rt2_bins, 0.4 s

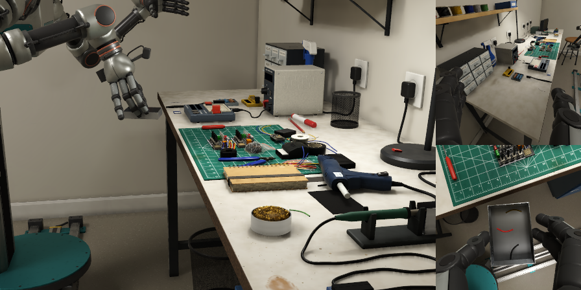R 398 -489 890, 44 -12 -89, -26 -97 0, 59, tips 0 -36 145, 23 48 147, 0 41 147, -23 103 129. L 566 328 1111, 49 -83 -27, -87 -46 -17, 126, tips 0 76 145, 23 -74 147, 0 -74 147, -23 -74 147. Base. Camera 337 -1839 1163, 18 95 -27, 98 -19 1

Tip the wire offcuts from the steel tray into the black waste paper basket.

0 128 128 128 128 128 128 165 128 128 128 128 128 128 128 128 128 128 128 128 128 128 128 128 128 128 0 128 128 128 128 128 128 128 128 128 128 128 128 128 194 128
